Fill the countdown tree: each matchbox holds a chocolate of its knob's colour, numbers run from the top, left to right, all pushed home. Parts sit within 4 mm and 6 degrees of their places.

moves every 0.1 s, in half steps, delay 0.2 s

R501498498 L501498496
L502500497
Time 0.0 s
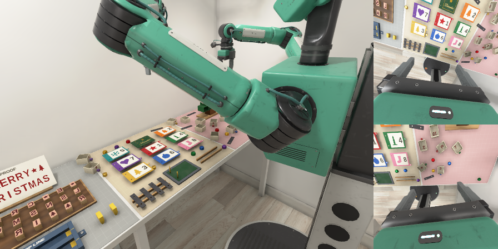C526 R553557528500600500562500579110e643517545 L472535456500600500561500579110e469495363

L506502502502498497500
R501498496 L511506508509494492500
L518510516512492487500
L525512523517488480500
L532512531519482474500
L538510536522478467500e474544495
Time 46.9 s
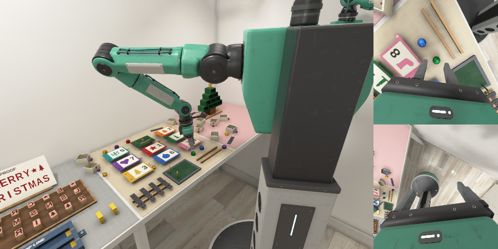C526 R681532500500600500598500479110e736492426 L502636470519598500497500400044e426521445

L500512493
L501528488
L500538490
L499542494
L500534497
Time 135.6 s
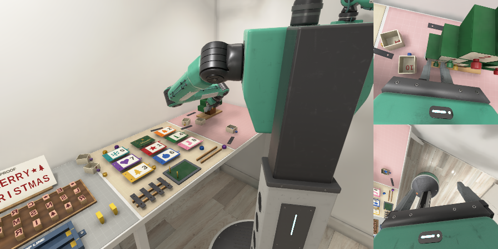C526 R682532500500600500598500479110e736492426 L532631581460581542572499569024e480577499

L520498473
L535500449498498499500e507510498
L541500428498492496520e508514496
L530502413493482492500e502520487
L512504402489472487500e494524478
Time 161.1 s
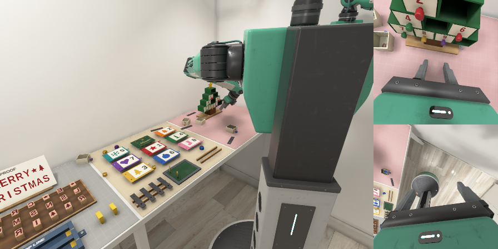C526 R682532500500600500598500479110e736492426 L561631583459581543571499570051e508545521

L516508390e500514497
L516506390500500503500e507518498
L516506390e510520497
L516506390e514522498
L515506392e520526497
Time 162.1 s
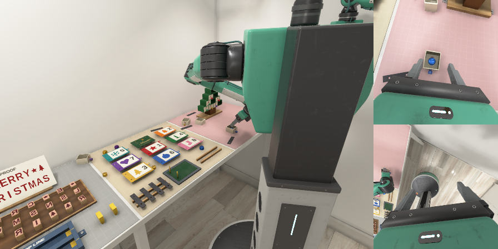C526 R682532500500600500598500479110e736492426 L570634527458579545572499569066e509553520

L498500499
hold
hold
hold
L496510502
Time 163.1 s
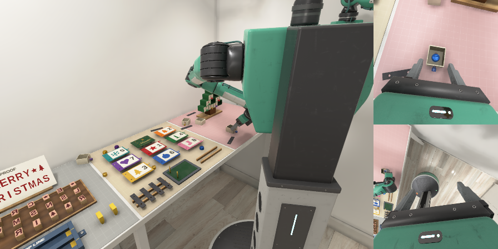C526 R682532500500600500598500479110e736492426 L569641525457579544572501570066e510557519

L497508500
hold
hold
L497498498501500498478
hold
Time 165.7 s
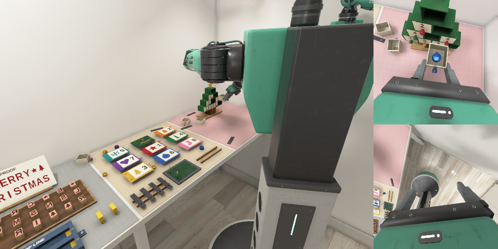C526 R682532500500600500598500479110e736492426 L564611585457579544572500570047e508536523

hold
hold
hold
L488498503498500499500
L479496512500500497500
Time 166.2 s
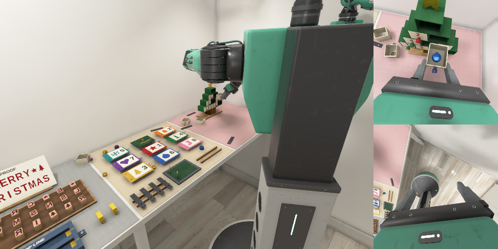C526 R682532500500600500598500479110e736492426 L562610589457579544572500570047e507536523

L474496518e491496498
L476498519e496496499
L485498511
hold
hold
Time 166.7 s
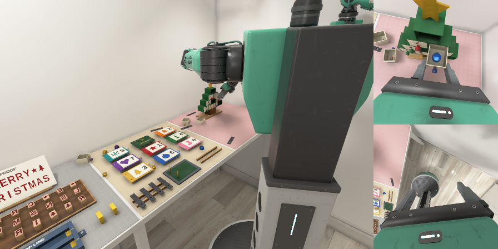C526 R682532500500600500598500479110e736492426 L557610593458579544572499570047e505535522

hold
L486498512
L474498525
L472498524
L479498515500500500510
L488498506500500500508
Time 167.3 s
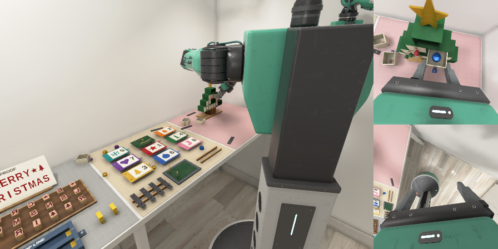C526 R682532500500600500598500479110e736492426 L554610596458579544572499570047e504535522

L500500497
L523502475
L540506455e522502504
L530504465
L511500485
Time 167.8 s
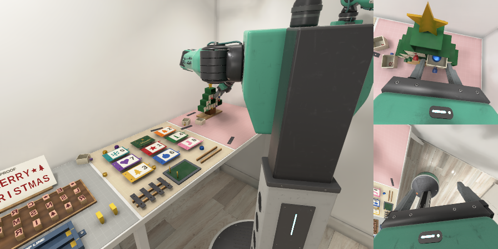C526 R682532500500600500598500479110e736492426 L555611595458579544572499570055e505535522

hold
L496500499500500500469
hold
L498498499
hold
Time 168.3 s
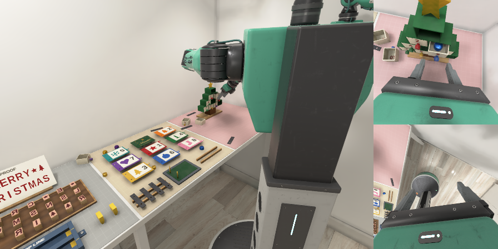C526 R682532500500600500598500479110e736491426 L558611592458579544572499570047e506535522

L498498499
L486498509
L475498521
L472498524
L477500521
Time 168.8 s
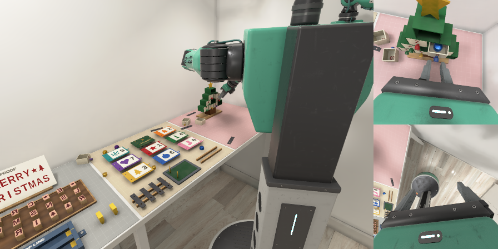C526 R682532500500600500598500479110e736491426 L557611593458579544572500570024e505535522

L480498517
L483498513
L488498506
hold
hold
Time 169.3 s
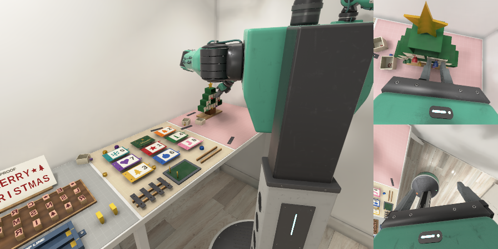C526 R682532500500600500598500479110e737491426 L551612599458579544572500570024e503536522

L509498487
L520498473
L524496453e500494500
L515496439500500497520e488490499
L477496433498502496500
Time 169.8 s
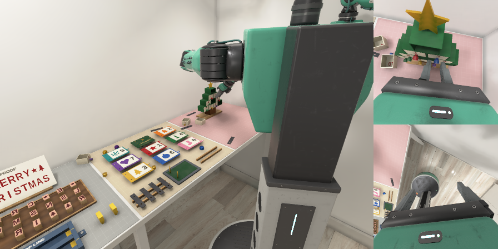C526 R682532500500600500598500479110e736491426 L553612597458579544572500570024e504536522

L436496435495504496500
L413496436494504495500
L407496437494504495500e398484460
L410496436494504495500e404486455
L413494436494504495500e403488446
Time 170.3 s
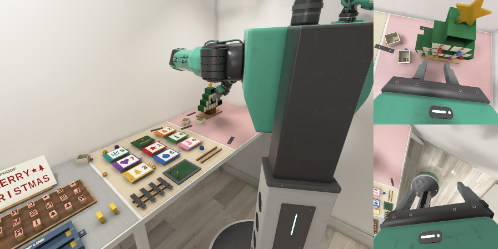C526 R681532500500600500598500479110e736492426 L542611578462582543574499567044e481532515

L412494438494504495500e411490442
Re499504504 L409498435494504495500e411492435
L410496436494504495500e413488429
L411496435494504495500
L413492439494504495500
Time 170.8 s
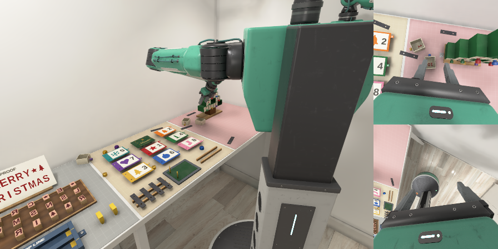C526 R681532500500600500598500479110e737491426 L520610563467585540576499565044e460529501

L413496436495504496500
L412498438495504496500e435496405
L412500438492504497500e441494402
L409504441492504497500e447496399
L408510442494504495500
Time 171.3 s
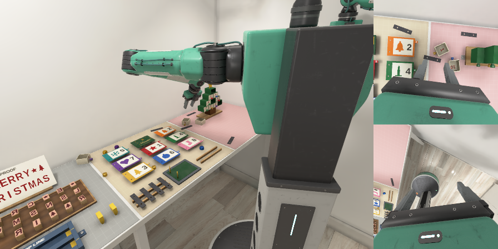C526 R681532500500600500598500479110e736492426 L493609545473589537579499561044e435528470

L409514448494504495500
L408518450492504497500
L407522454494504498500
L406524456495504496500
L406526456494504495500
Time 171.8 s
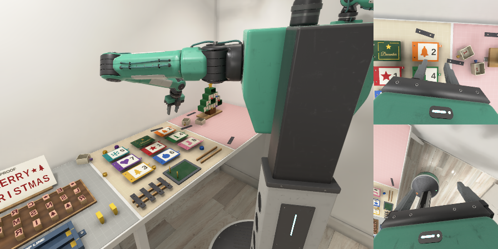C526 R681532500500600500598500479110e736492426 L468614530478592532582500557044e426528442

L406526456494504495500e495500429
L406526456494504498500e497504436
L406526456494504498500
L408526457494504495500
L409526455494504495500
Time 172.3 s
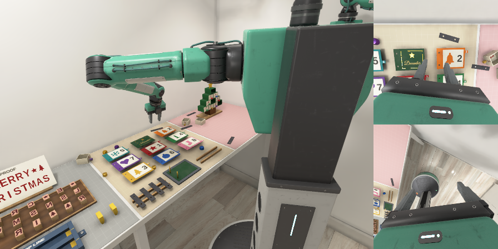C526 R681532500500600500598500479110e736492426 L442622519483595527584500554044e424528423

L407526454494504498500
L407526454494506498500e500498480
L408526457492506497500e501502486
L406524456492504497500e499504494
Re500500503 L409524455492504497500e501506498
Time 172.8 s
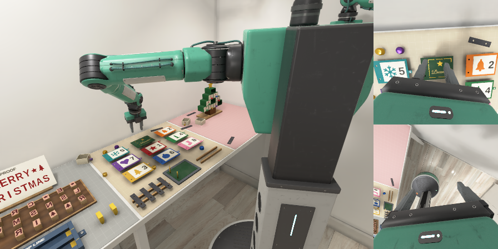C526 R681532500500600500598500479110e736492426 L416630507488597522587500550044e424527416

L416524458494504498500
L437516471497504498500
L460510480
L483502490
L496498495499500502500
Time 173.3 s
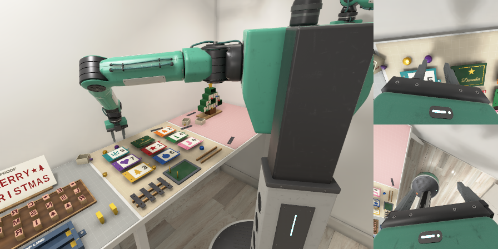C526 R681532500500600500598500479110e736492426 L394636498492598517588499547044e424528416

hold
hold
hold
hold
hold
L504496498
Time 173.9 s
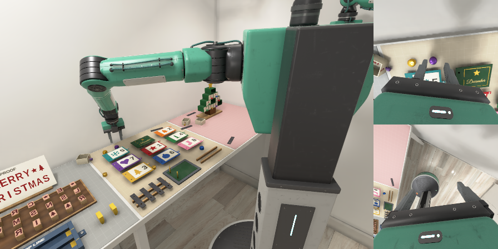C526 R681532500500600500598500479110e736492426 L393636497491598517588500547044e424528416

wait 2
L501498498
hold
L498506496
L492518491
L492530491500498500500
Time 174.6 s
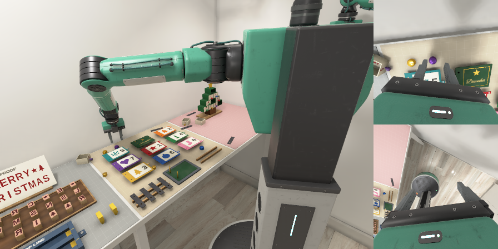C526 R681532500500600500598500479110e736492426 L393637497491598517588500547044e424528417

L498540496
L500536497500500500500
L501524498e499496532
L501512496e500492520
Le500496510
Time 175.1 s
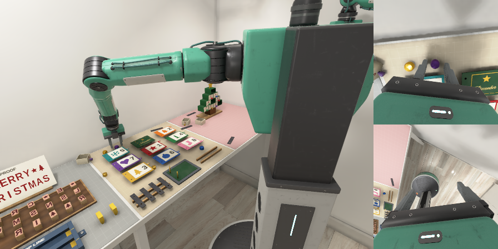C526 R681532500500600500598500479110e736492426 L391646496491598517588500547044e424529424

hold
hold
L501498498500500500479
hold
hold
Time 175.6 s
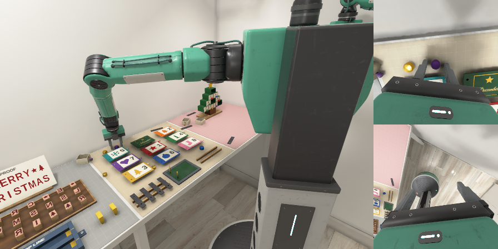C526 R681532500500600500598500479110e736492426 L392647496491598517588500547038e424528425

hold
L501496498
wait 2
L501480498
L500458497
L494436491500502500500
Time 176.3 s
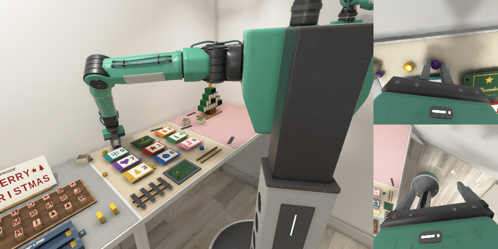C526 R681532500500600500598500479110e736492426 L392646496491598517588500547025e424528424

L483424483500504500500
L457446461500514500500
Re499498502 L433480439500524500500e505514456
L421502429500526500500
L417508427500526500500
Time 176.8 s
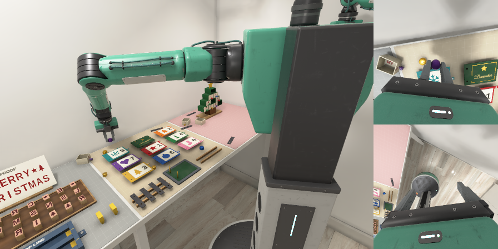C526 R681532500500600500598500479110e736492426 L385632490492598517591500541025e425526413

L418508425500528500500
L425506430500526500500
L445502447500520500500
L463500466502514501500
L483500483
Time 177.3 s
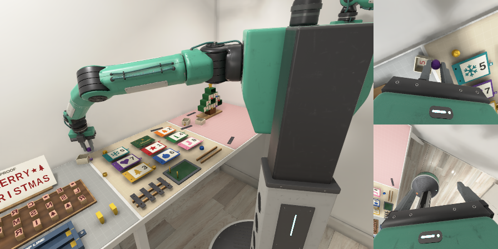C526 R681532500500600500598500479110e736492426 L362635471498598519599499516025e426536407

L496498492
L500496497499500502500
hold
L501498498
hold
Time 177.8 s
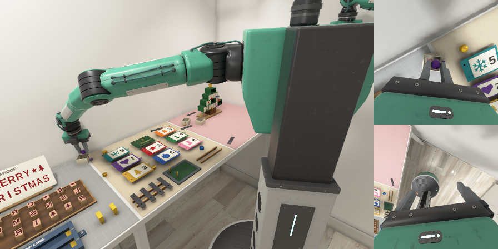C526 R681532500500600500598500479110e736492426 L359635469497598519599500513025e426537407

L496500495500498500500
L489502487500496500500
L489508487
L496518492
L500528497
L501540498
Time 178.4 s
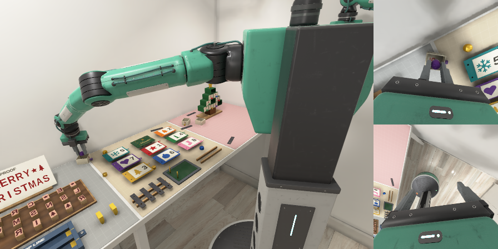C526 R681532500500600500598500479110e736492426 L357637467497598519599500515025e426538408

L501540498e503544512
L503528500500500500500e505538506
L503514500500500500504e504520505
Le500508503
L502498497
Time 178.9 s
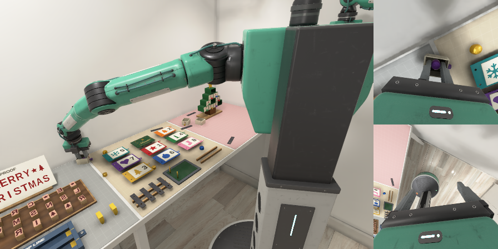C526 R681532500500600500598500479110e736492426 L357646467497598519599500515029e427547411

hold
hold
hold
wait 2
L501482498e500498493
L501464498e501492481
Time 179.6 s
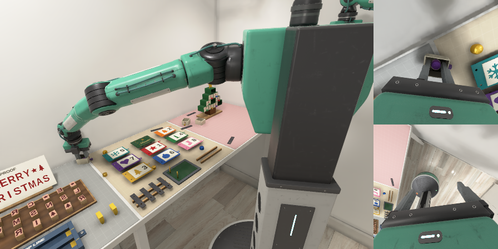C526 R681532500500600500598500479110e736492426 L357646467497598519599500515029e427548411

L501440498e499474474
L508426503500498500500
L525446516496492499500
L545476530491482498515
L560498547487476498500
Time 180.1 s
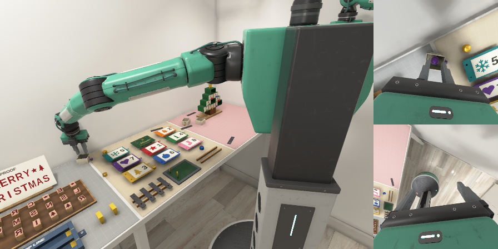C526 R681532499500600500598500479110e736492426 L360633468497598517598500517029e427540405

L568508550485472497500
L569512548485470494500
L565512543486472495500
L550508534491480496500
L532502521494486495500
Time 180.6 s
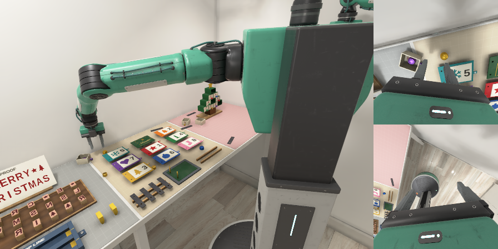C526 R681532500500600500598500479110e736492426 L377635482498600503591500541044e425532414

L515500506
hold
L501498498
hold
hold
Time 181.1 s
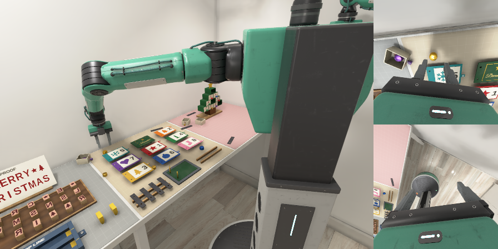C526 R681532500500600500598500479110e736492426 L381636484500600500588500547044e424532417

hold
L492510497
L486526495
L490536497
L497540498
L501532498
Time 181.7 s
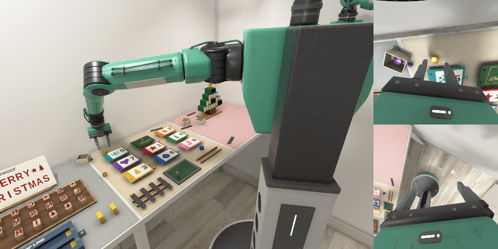C526 R681532500500600500598500479110e736492426 L379640484500600500588500547044e424533420

L501518498
L502506497
hold
hold
L501496498500498500479
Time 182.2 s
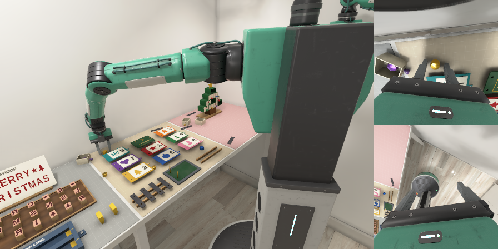C526 R681532500500600500598500479110e736492426 L379647484500600500588500547044e424534426

hold
hold
hold
hold
hold
hold
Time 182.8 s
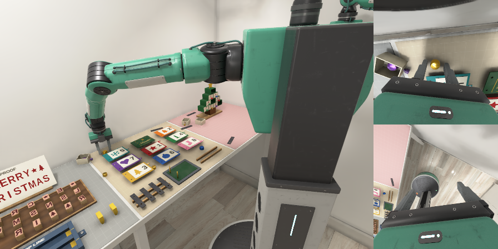C526 R681532500500600500598500479110e736492426 L379647484500600500588500548044e424534426

hold
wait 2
L501480498
L503460500
L510436503
L521422513
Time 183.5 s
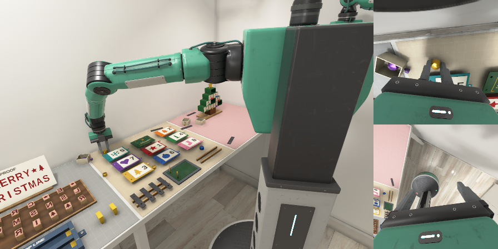C526 R681532500500600500598500479110e736492426 L379644485500600500588500548024e424533423

L548442533500492500500
L575474553500486500500
L590492564500484500500
L591500565500482500500e500500527
L593502563500480500500
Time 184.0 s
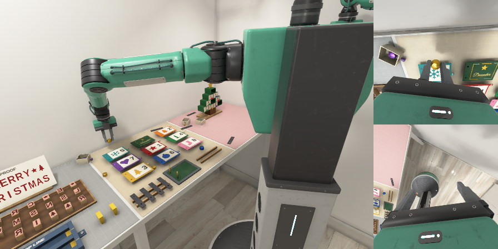C526 R681532499500600500598500479110e736492426 L389632491500600500585500552024e424529419

L593500563500482500500
L594498562500482500500
L593500563503482500500
L591500565503482500500
L593500563500482500500
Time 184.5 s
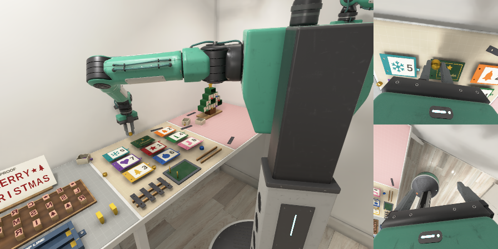C526 R681532500500600500598500479110e736492426 L417632511500600500574500567024e424529432

L593500563500482500500
L593500563500482500500
L593498563501482498500
L591498562501482498500
L591500562500482500500
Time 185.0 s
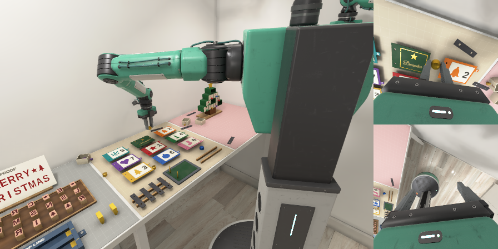C526 R681532500500600500598500479110e736492426 L442633529500600500561500579024e428529452

L593500563502482501500e534498589
L591500565503482500500
L591498565501482498500
L592502560500482500500
L591500562500482500500
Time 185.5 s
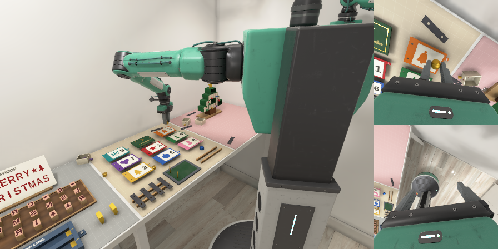C526 R681532500500600500598500479110e736492426 L467633547500600500547500588024e438529475

L589500561500482500500
L583498559502482501500e563502576
L566498546503488500500
L541498528501492498500
L517498510
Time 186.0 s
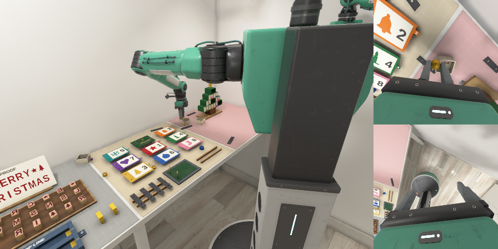C526 R681532500500600500598500479110e736492426 L489634562500600499532501595024e450531492

L506496502
hold
hold
L494514501502500501500
L489532502
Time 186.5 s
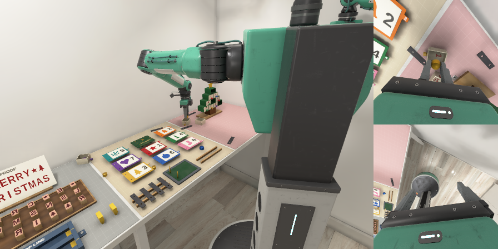C526 R681532500500600500598500479110e736492426 L494634566500600500529500596024e454531496

L490544500
L497544500
L500534497
L500520497502500501504
L500508497
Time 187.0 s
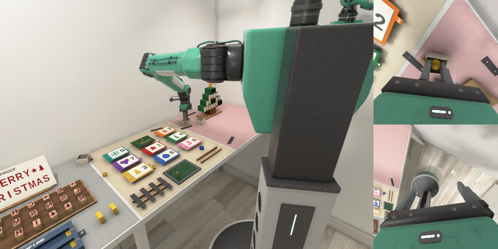C526 R681532500500600500598500479110e736492426 L493644567500600500529500596024e457537498

L501500498500500500500
L501498498
hold
hold
hold
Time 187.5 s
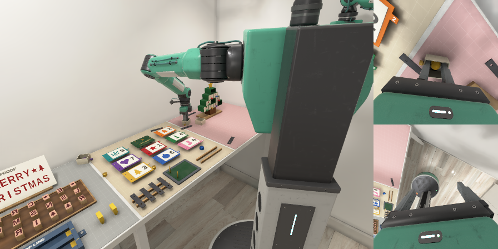C526 R681532500500600500598500479110e736492426 L493646567500600500529500596028e457537498

L501480498
L500460497
L496436495e484466488
L487424488500500500538
L463444470500498503500
L435474450501494506500
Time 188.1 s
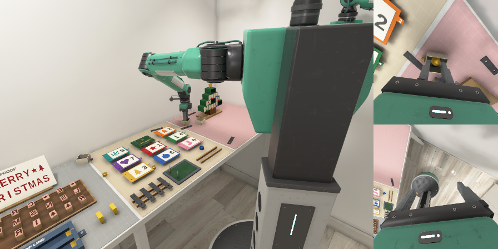C526 R681532500500600500598500479110e736492426 L493638566500600501529499596028e454533496

L417494437501492508500
L413500433502490511500
L412502430502490511500e454490434
L414502432502492511500e459498430
L414502432502492511500e460508423
